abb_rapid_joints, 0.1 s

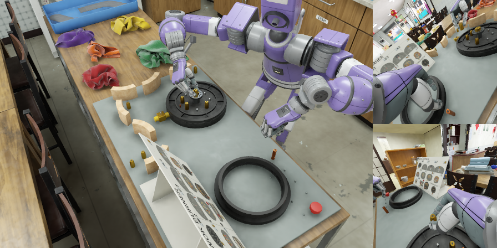R joints 103 82 -52 127 102 -52 48, 464 -174 166, -10 64 -77, 99 15 -1, 4, tips 14 32 124, 16 58 126, 7 45 63, -10 43 56. L joints 135 67 -81 122 95 -67 12, 483 168 146, 0 0 -100, -70 71 0, 15, tips 15 -26 125, 16 -68 125, 7 -43 74, -10 -40 66. Torso joints 257. Base. Camera 1217 376 967, -54 -43 -73, -59 81 -4
T_ROB_R: MoveAbsJ [103.2,82.3,-52.3,126.8,101.6,-51.6,48.1], vmax, fine, tool0;
T_ROB_R: g_MoveTo 4.1;
T_ROB_R: Set_thumb [13.9,32.4,123.7];
T_ROB_R: Set_index [15.6,58.3,125.9];
T_ROB_R: Set_middle [6.5,44.8,62.9];
T_ROB_R: Set_ring [-10.1,43.4,56.0];
T_ROB_L: MoveAbsJ [135.4,67.1,-80.8,121.8,94.9,-66.6,11.7], vmax, fine, tool0;
T_ROB_L: g_MoveTo 15.0;
T_ROB_L: Set_thumb [15.1,-25.5,124.6];
T_ROB_L: Set_index [15.5,-67.9,125.0];
T_ROB_L: Set_middle [6.6,-43.2,73.7];
T_ROB_L: Set_ring [-9.9,-40.3,66.0];
Set_torso [257.3];
Set_base [0.0,0.0,0.0];

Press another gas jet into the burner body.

T_ROB_R: MoveAbsJ [103.2,82.3,-52.2,126.7,101.7,-51.6,48.0], vmax, fine, tool0;
T_ROB_R: g_MoveTo 0.0;
T_ROB_R: Set_thumb [17.1,58.9,112.9];
T_ROB_R: Set_index [21.7,29.6,112.3];
T_ROB_R: Set_middle [6.5,44.9,62.8];
T_ROB_R: Set_ring [-10.1,43.5,56.0];
T_ROB_L: MoveAbsJ [135.4,67.1,-80.8,121.8,94.8,-66.6,11.8], vmax, fine, tool0;
T_ROB_L: g_MoveTo 15.1;
T_ROB_L: Set_thumb [15.1,-24.9,123.8];
T_ROB_L: Set_index [15.5,-67.6,124.9];
T_ROB_L: Set_middle [6.5,-43.7,73.8];
T_ROB_L: Set_ring [-9.9,-39.9,65.5];
Set_base [8.9,19.1,-6.5];
